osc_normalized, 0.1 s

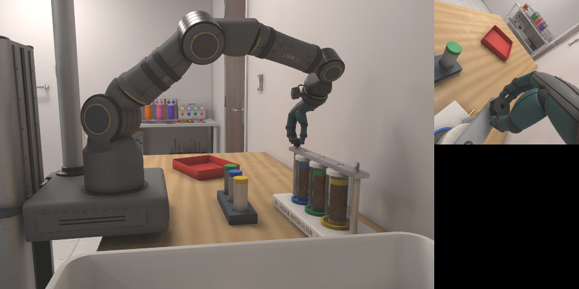R 533 74 191, 0 0 -100, -10 100 0, 32, tips 12 16 104, 21 61 105, 6 61 106. Base. Camera 144 -812 328, 18 97 -16, 98 -19 0

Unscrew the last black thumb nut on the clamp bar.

[0.000, 0.000, 0.000, -0.002, 0.001, -0.324, 0.06, 0.000, 0.000, 0.000, 0.000, 0.000, 0.000, 0.000, 0.009, 0.000, 0.000, 0.000, 0.000]
